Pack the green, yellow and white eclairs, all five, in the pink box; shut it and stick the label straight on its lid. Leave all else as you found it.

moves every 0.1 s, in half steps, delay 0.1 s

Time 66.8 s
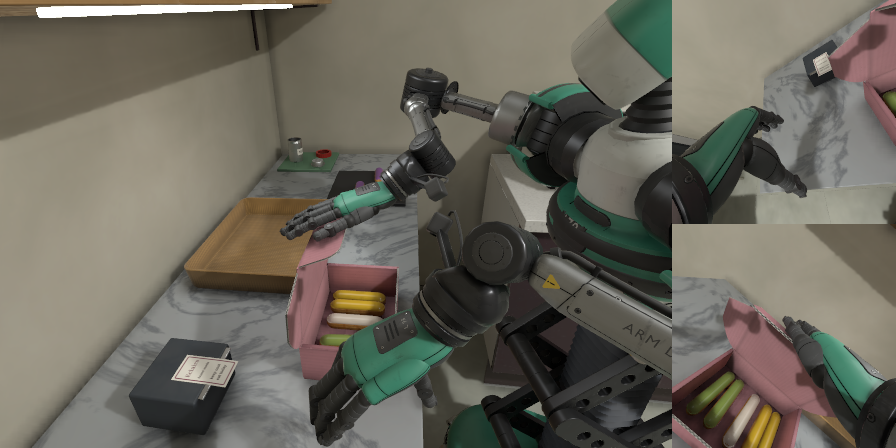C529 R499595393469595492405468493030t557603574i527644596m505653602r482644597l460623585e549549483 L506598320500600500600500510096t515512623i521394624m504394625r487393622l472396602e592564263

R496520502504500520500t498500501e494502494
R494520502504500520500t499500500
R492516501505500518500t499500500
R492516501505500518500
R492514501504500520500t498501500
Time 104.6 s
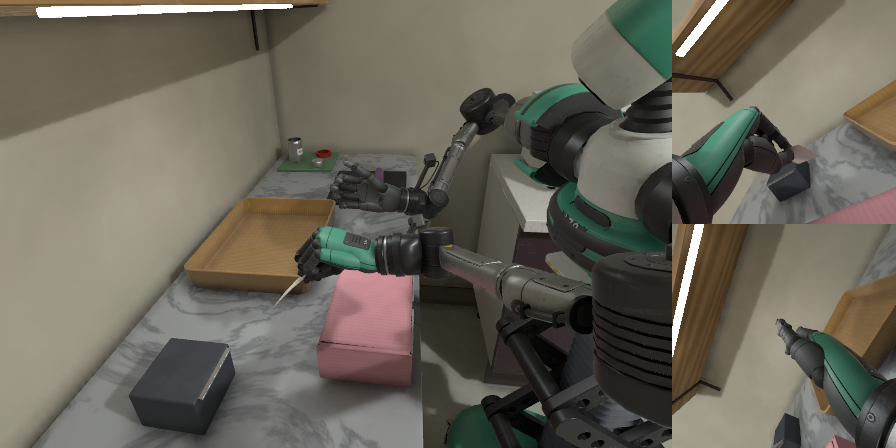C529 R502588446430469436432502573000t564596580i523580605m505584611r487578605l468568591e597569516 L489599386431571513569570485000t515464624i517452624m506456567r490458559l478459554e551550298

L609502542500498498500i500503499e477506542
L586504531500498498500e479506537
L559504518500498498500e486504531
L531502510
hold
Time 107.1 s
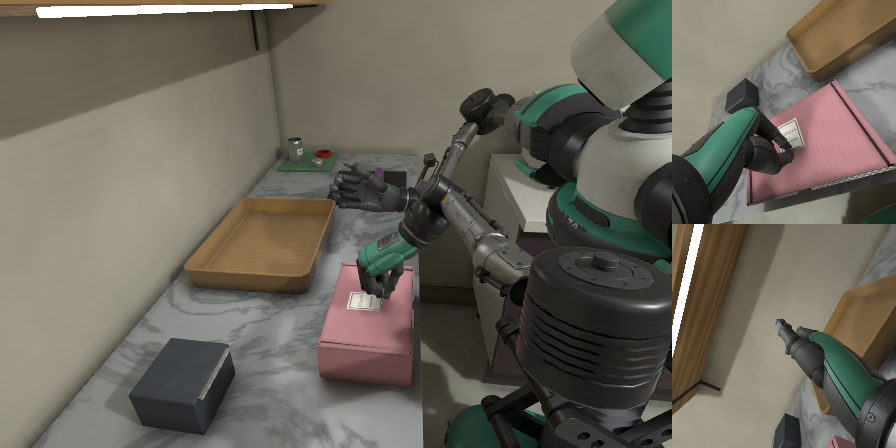C529 R502588446430469436432502573000t564596580i523580605m505584611r487578605l468568591e597569516 L515619392504600499600496495000t515463624i517452625m506456567r490458559l478459554e546558306

hold
hold
L500500500t500497499i500502499
L500502500t499500500i500499500
L502506500t500501500
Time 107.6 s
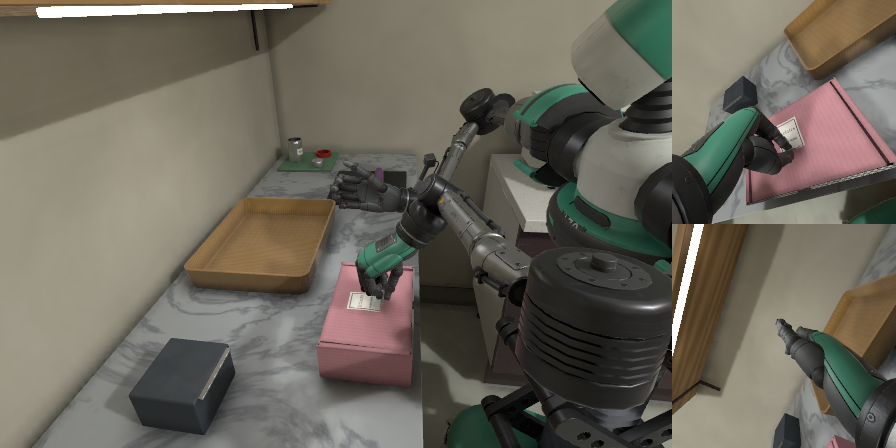C529 R502588446430469436432502573000t564596580i523580605m505584611r487578605l468568591e597569516 L515619392505600499600495495000t515463624i517451625m506456567r490458559l478459554e546558306

L500508498t501502500i500499501
L500508498t501503500i500498501
L498510498t501503500i500498501
L500510500t500510500i498487500m500500503r500500502l500500502
L502510500t501516500i498483500m500501505r500501505l500501504
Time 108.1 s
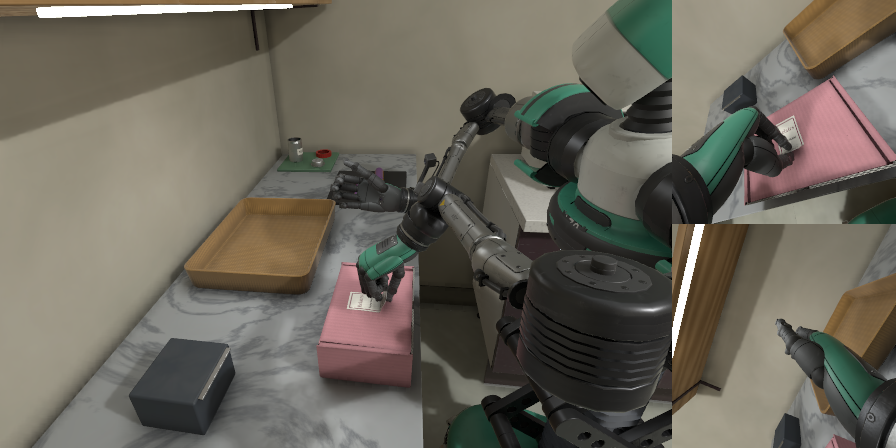C529 R502588446430469436432502573000t564596580i523580605m505584611r487578605l468568591e597569516 L516621392505600499600495495001t514468624i517448626m506456567r490458559l478459554e546559306

L502506500t501522499i498477500m500500505
L506502498t502524499i499476500m500501504r500501504l501501503
L508500499t501522499i498476501m500500502
L506504498t500504500i499480500m500500502r500500502l500500501
L504504498t499492501i499486500l500500501
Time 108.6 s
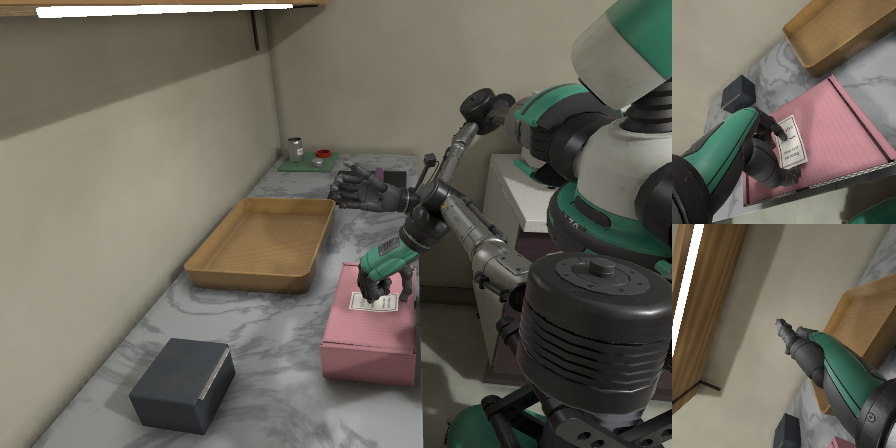C529 R502588446430469436432502573000t564596580i523580605m505584611r487578605l468568591e597569516 L517621392504600499600496495040t516495623i515425624m506457573r490460565l479461558e546559306

L502504498t499488501
L502504498t500490501i500493501
L502504498i499496501
Li499498501
L498506498498500498500t500499500i499500501
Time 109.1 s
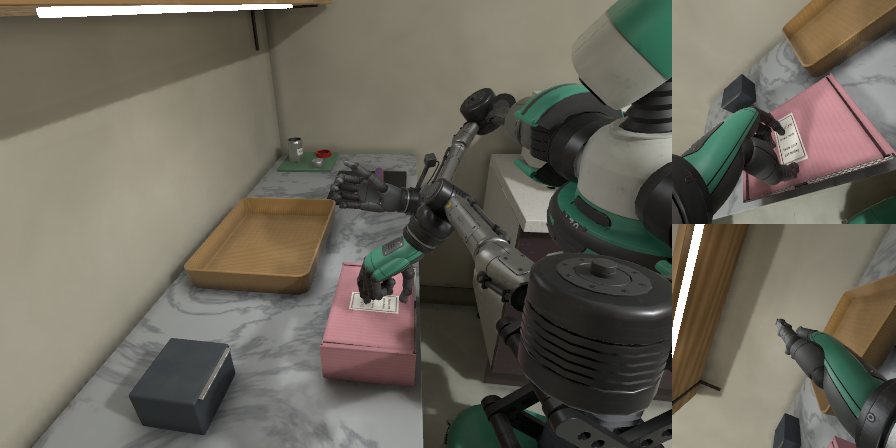C529 R502588446430469436432502573000t564596580i523580605m505584611r487578605l468568591e597569516 L518621392504600499600496495031t515482625i515418625m506456574r490459566l479461559e546559306

Li500501501
Li500502501
Li500503500
Li500503500
Li500504500
Li500500499
L496496502t500496500
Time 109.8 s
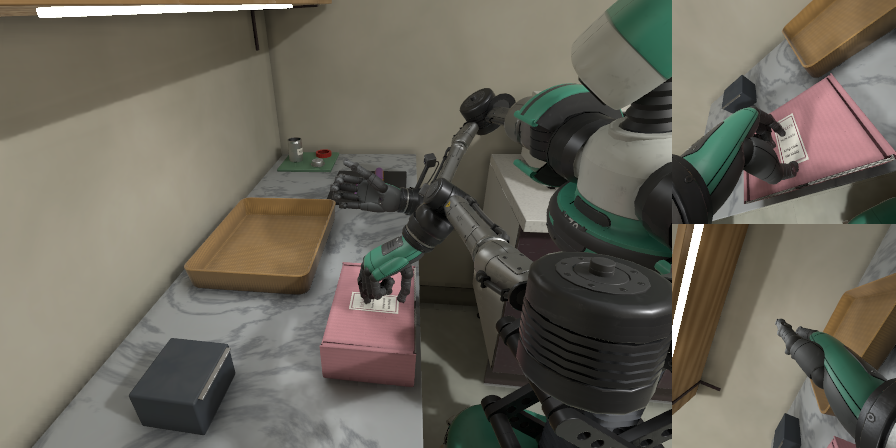C529 R502588446430469436432502573000t564596580i523580605m505584611r487578605l468568591e597569516 L517621392504600499600496494029t515482625i515420626m506456574r490459566l479461559e546559306

L487484509
L487478511t500496500
L496482506t500499500i500501501
L504496500t500496499i500506500m500500498r500500499l500500499
L506512498500500498500t500498500i500503501m499500500r500500501l500500501
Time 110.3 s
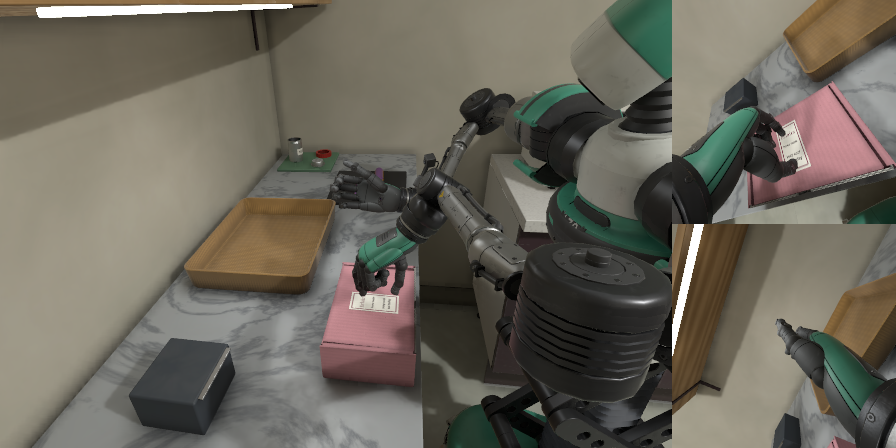C529 R502588446430469436432502573000t564596580i523580605m505584611r487578605l468568591e597569516 L516618394505600498600495495024t515477624i515421625m506456574r490459566l479461559e546558307

L504518498i500505500m500500501
L498514500i500505500m500500501r500500501l500500501
L488506503i500506500e500498502
L474502504i500505500e497494508
L467500506t500496499r500500499l501500499
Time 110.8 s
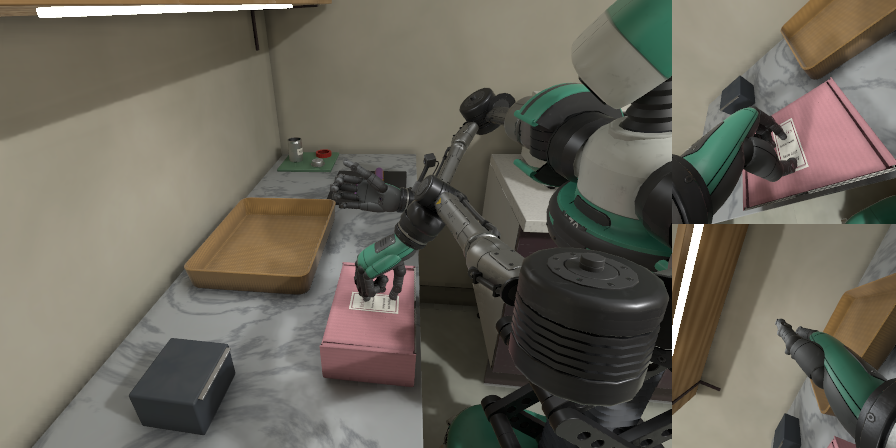C529 R502588446430469436432502573000t564596580i523580605m505584611r487578605l468568591e597569516 L514621394506600498600494495019t515476625i515429626m506456574r490459566l478461560e545558308

L467500506t500493499i500505499m500500497r500500497l501500497
L478498498501500510500t499500500i500499500m500500501r500501500l501500500
L497500490504500526500t500503500m500500501r500500501l500500501
L519500489504500524500
L531500492t500502500
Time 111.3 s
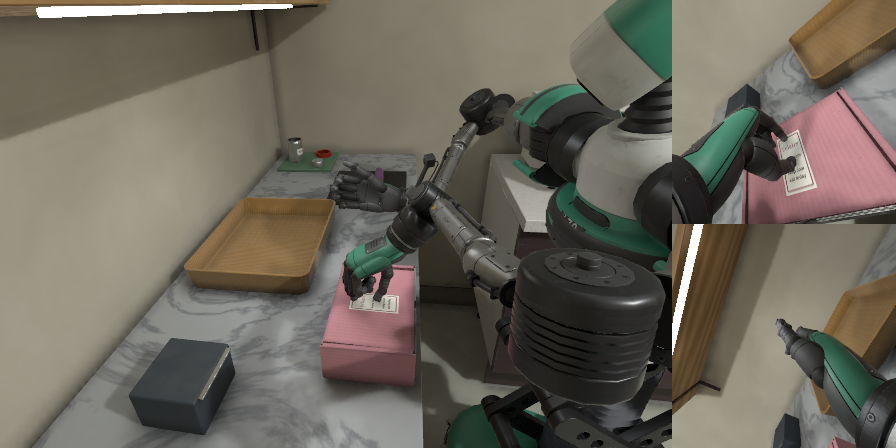C529 R502588446430469436432502573000t564596580i523580605m505584611r487578605l468568591e597569516 L510621393493600500600507494017t515475624i515431625m506456574r490460566l479461560e546559307

L535500495502500502500
L533500494
L522500496e502494498
hold
hold
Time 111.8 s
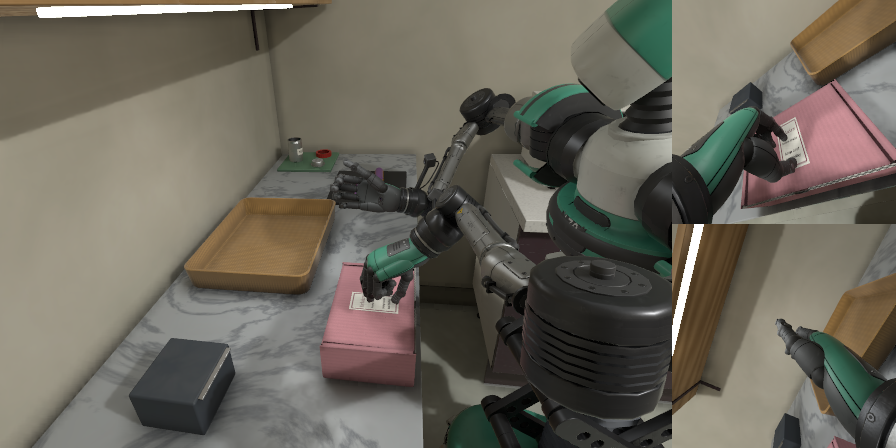C529 R502588446430469436432502573000t564596580i523580605m505584611r487578605l468568591e597569516 L517621392492600501600508495018t515476624i515430625m506456574r490460566l479461560e546558305

L500500500
hold
L500502500498500496500
L498508500497500490500
L498508500499500492500
L500508500
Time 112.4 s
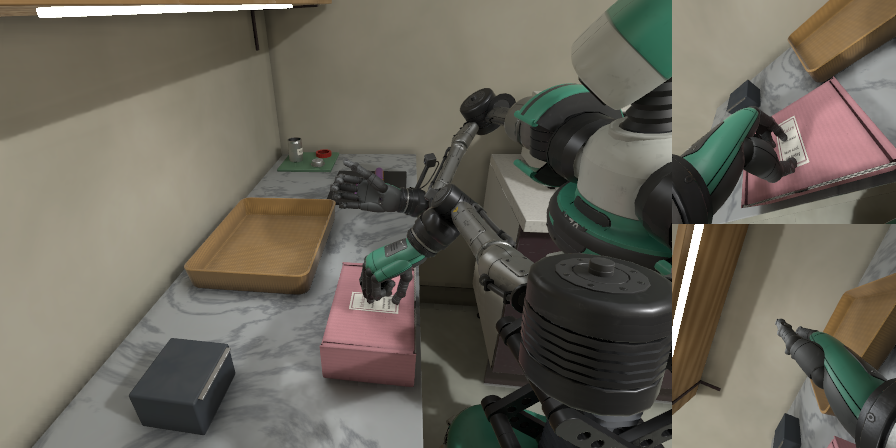C529 R502588446430469436432502573000t564596580i523580605m505584611r487578605l468568591e597569516 L517621392497600500600503494018t515476624i515430625m506456574r490460566l479461560e546559306

L496506500t501498500i500501500
L490504501t501495499i501505499m500500498r500500498l500500498
L484504503t501494499m500500497r500500497
L480504502m500500497l501500497
L478504502m500500497r500500497
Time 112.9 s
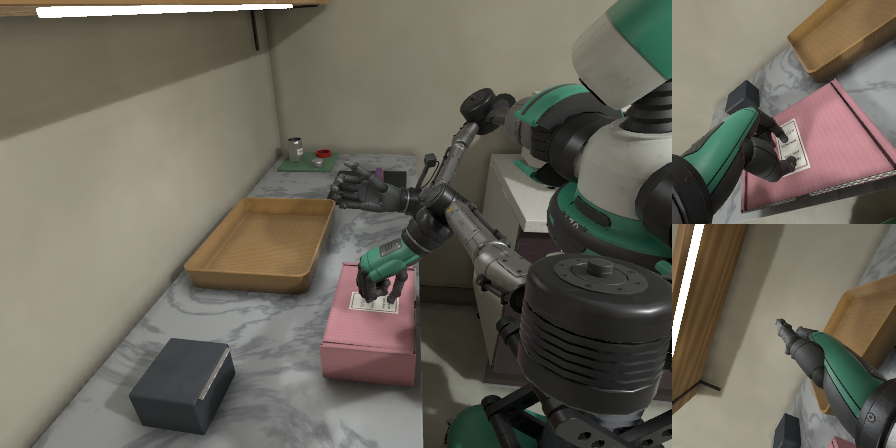C529 R502588446430469436432502573000t564596580i523580605m505584611r487578605l468568591e597569516 L514622393497600500600503494013t515473624i516435624m506456572r490460564l479461558e546559306

L478504502t500503501i499496501m500500502r500500502l500500502
L478504502t500504501l500500502
L480504502m500500502r500500502
L486506501m500500502r500500501l500500501
hold
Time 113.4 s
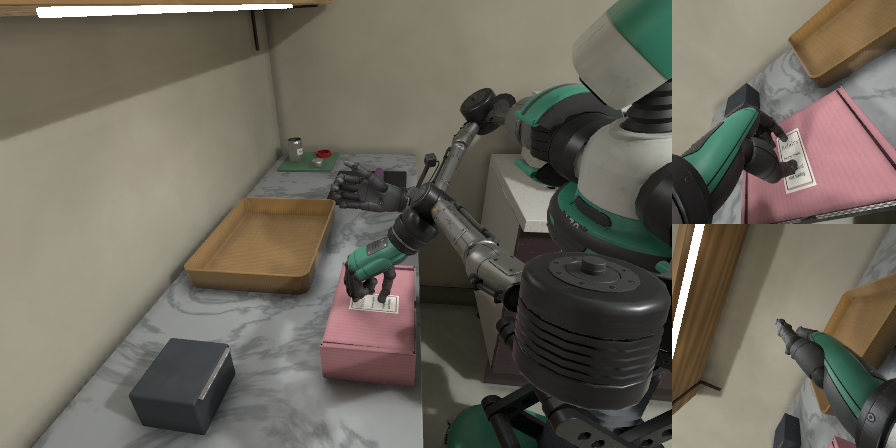C529 R502588446430469436432502573000t564596580i523580605m505584611r487578605l468568591e597569516 L509621394497600500600503494021t514480625i515431625m507456573r491460565l479461559e545559307

L496506500t501496500
Lt501495500
Lt501494500
L498506500498500496500t502493499
L498508500499500492500t502492499
L496508500499500492500
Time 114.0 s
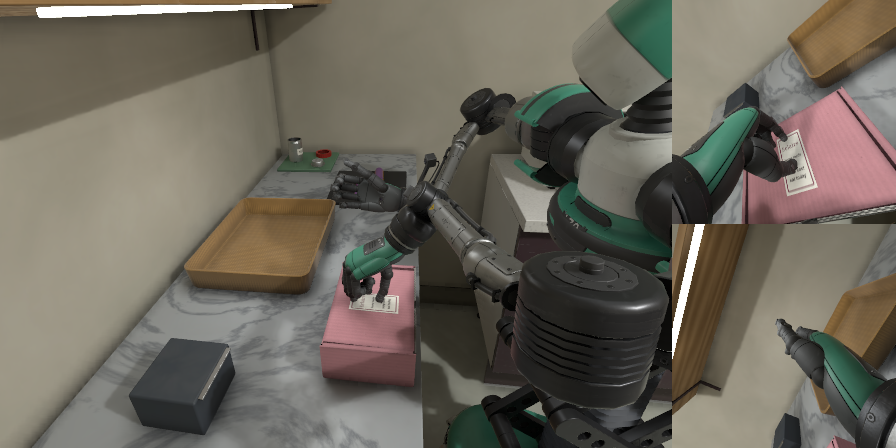C529 R502588446430469436432502573000t564596580i523580605m505584611r487578605l468568591e597569516 L508621394500600500600500494016t515475624i515432625m507457574r491460566l479461560e545560308

L496508500499500492500t499500500
L498510500498500494500t499502500i499498501
L500510500i499496501
hold
Lt500501500i499495501
Lt500502500i499494501
L500498498500500500500t500507500i500487501
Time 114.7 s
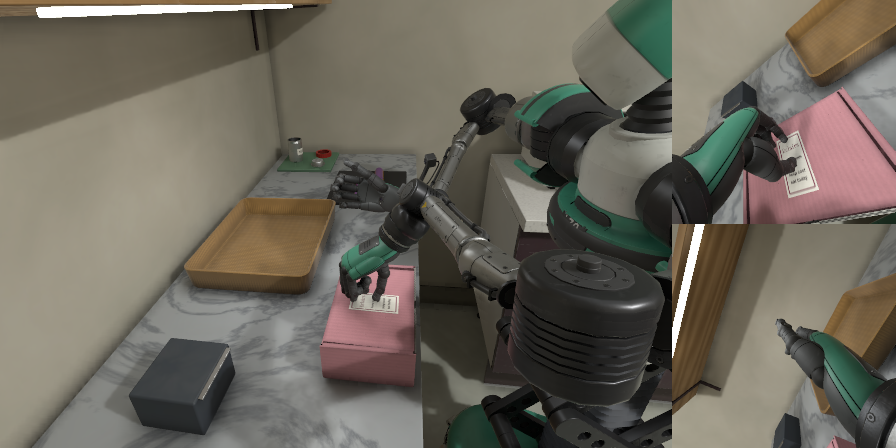C529 R502588446430469436432502573000t564596580i523580605m505584611r487578605l468568591e597569516 L508621394503600499600497494016t515475624i515433625m507457574r491460566l479461560e545560308

L502478498500500506500t500512500i500479501
L507448488499500516500t500516500i500475499e509468483
L516424475500500526500t500515500i500487499
L525422456502500532500i500496500
L531432438501500534500
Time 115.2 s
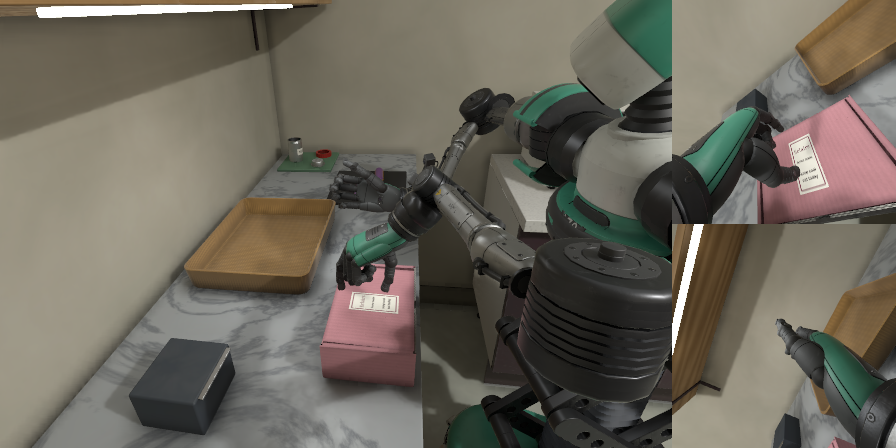C529 R502588446430469436432502573000t564596580i523580605m505584611r487578605l468568591e597569516 L509609390488599500599512494046t515493624i515408625m507456575r491460566l479461560e549553301

L531440430501500534500i500502500
L531446432501500534500e551478432
L526456444500500528500i500501500e546482445
L519468461501500520500
L508482479499500510500
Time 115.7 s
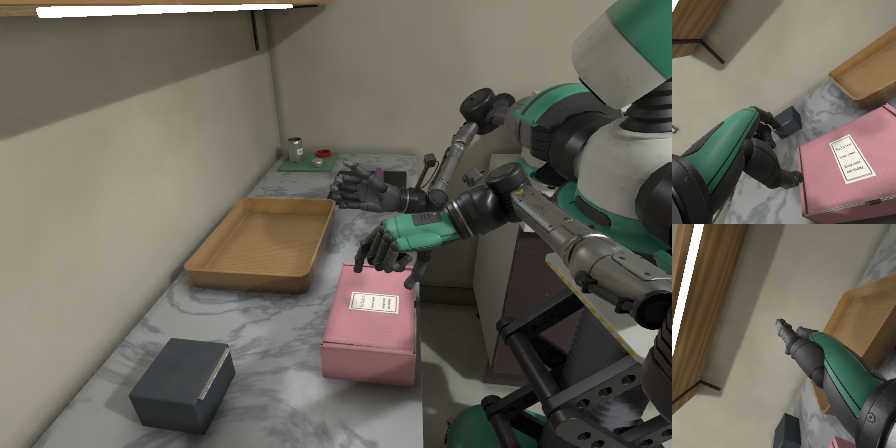C529 R502588446430469436432502573000t564596580i523580605m505584611r487578605l468568591e597569516 L516594373459591502591541494048t515496624i515411625m507456575r491460566l479461560e561549285

hold
hold
hold
L502500500
L502500500
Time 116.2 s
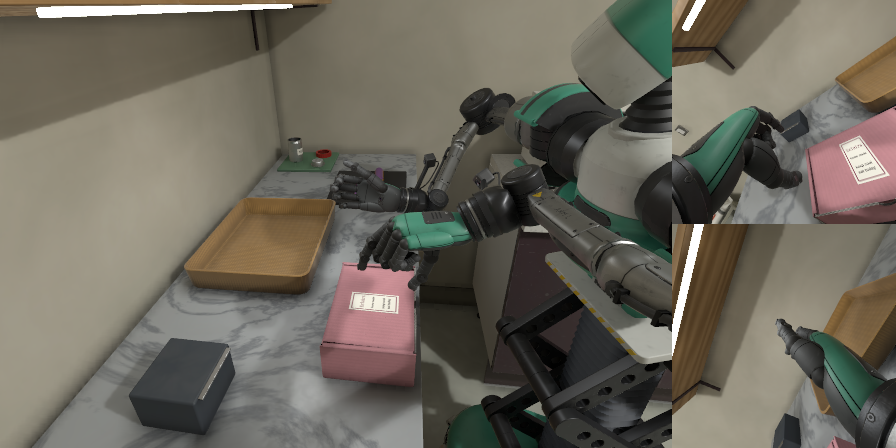C529 R502588446430469436432502573000t564596580i523580605m505584611r487578605l468568591e597569516 L516592372457590501590543494048t515496624i515411625m507456575r491460566l479461560e562549284

hold
hold
hold
hold
hold
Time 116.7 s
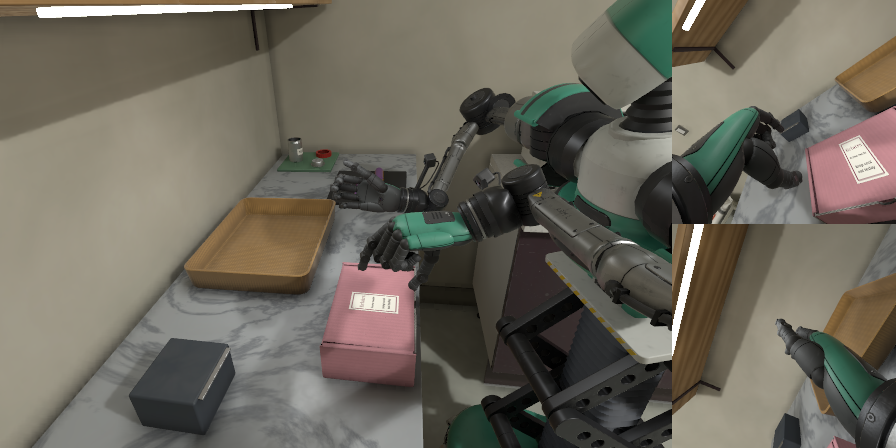C529 R502588446430469436432502573000t564596580i523580605m505584611r487578605l468568591e597569516 L516592372457590501590543494048t515496624i515411625m507456575r491460566l479461560e562549284

hold
hold
hold
hold
hold
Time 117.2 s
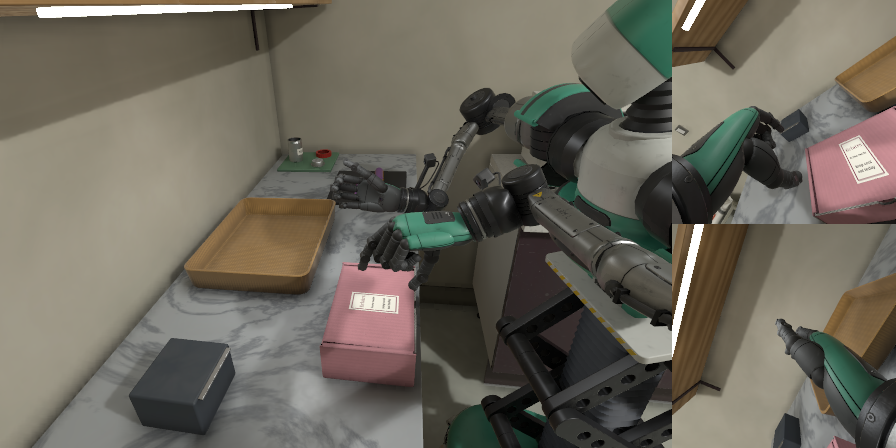C529 R502588446430469436432502573000t564596580i523580605m505584611r487578605l468568591e597569516 L516592372457590501590543494048t515496624i515411625m507456575r491460566l479461560e562549284

done
